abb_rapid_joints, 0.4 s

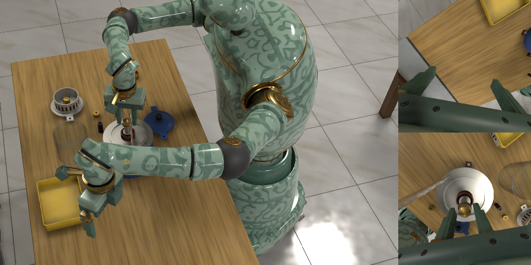R joints 107 2 -76 88 -138 131 151, 486 52 189, -1 0 -100, 93 -38 0, 34. L joints 142 47 -120 63 155 -122 12, 606 419 289, -1 -1 -100, -66 -75 2, 110. Torso joints 168. Base. Camera 636 1118 1361, -22 -62 -75, -96 28 5
T_ROB_R: MoveAbsJ [107.0,2.0,-76.3,88.2,-138.0,130.9,150.7], vmax, fine, tool0;
T_ROB_R: g_MoveTo 34.2;
T_ROB_L: MoveAbsJ [142.4,46.7,-119.9,62.8,154.9,-121.9,12.3], vmax, fine, tool0;
T_ROB_L: g_MoveTo 110.0;
Set_torso [168.2];
Set_base [0.0,0.0,0.0];

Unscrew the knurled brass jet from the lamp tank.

T_ROB_R: MoveAbsJ [107.0,1.9,-76.3,88.2,-137.9,131.0,150.8], vmax, fine, tool0;
T_ROB_R: g_MoveTo 0.2;
T_ROB_L: MoveAbsJ [142.4,46.8,-119.9,62.9,154.9,-121.9,12.4], vmax, fine, tool0;
Set_base [0.2,0.2,0.0];
